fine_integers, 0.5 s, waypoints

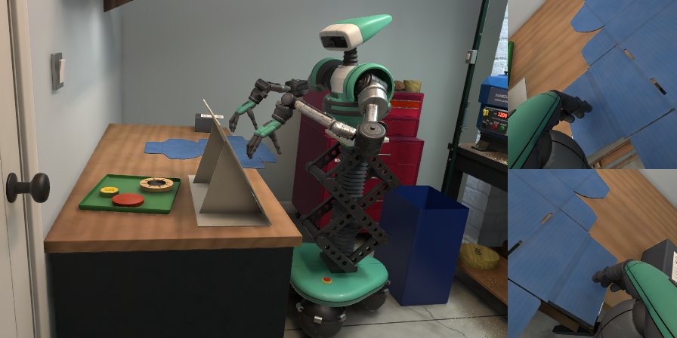R 444 -237 888, -13 1 -99, 99 -1 -13, 96, tips 15 -12 123, 21 104 125, 4 106 125, -13 107 122, -28 104 102. L 450 218 887, -13 0 -99, -99 1 13, 96, tips 15 12 123, 21 -106 124, 4 -106 125, -12 -107 122, -28 -104 102. Base. Camera 854 1798 1303, -22 -93 -28, -98 20 8
44442,-23744,88775,-21627,-21456,1309,9600,1508,-1223,12300,2111,10423,12473,368,10632,12493,-1252,10673,12161,-2814,10440,10220,44973,21774,88687,21424,-21646,-1443,9600,1507,1227,12299,2103,-10599,12411,429,-10629,12522,-1250,-10687,12155,-2811,-10441,10219,0,0,0

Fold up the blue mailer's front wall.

44148,-20141,91136,-22444,-23181,-1795,9600,1492,-1200,12307,2115,10579,12454,366,10603,12499,-1256,10666,12164,-2815,10434,10224,46627,21380,88616,18490,-24697,-1144,9600,1509,1204,12307,2108,-10569,12422,429,-10614,12520,-1250,-10690,12154,-2811,-10440,10220,14,1,0
